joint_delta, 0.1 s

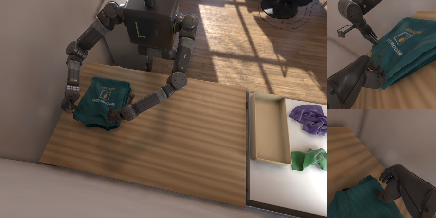R joints 61 40 -56 75 -147 101 -85, 568 -379 88, -3 9 -100, 29 -95 -9, 32, tips 15 23 124, 21 70 125, 4 70 125, -13 71 122, -28 73 109. L joints 72 4 -69 51 97 -62 -53, 555 -94 107, 0 -12 -99, -4 99 -12, 0, tips 16 -37 125, 22 -52 126, 5 -52 126, -12 -47 122, -27 -49 109. Torso joints 312. Base. Camera 840 287 1070, -39 -11 -92, -24 97 -1

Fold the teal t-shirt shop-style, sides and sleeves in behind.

R508505477496514488511499t500500500i500500500m500500500r500500500l500500500 L501501500502500499502500t505462480i497523489m500512493r500501500l500500500 T499 B500500500
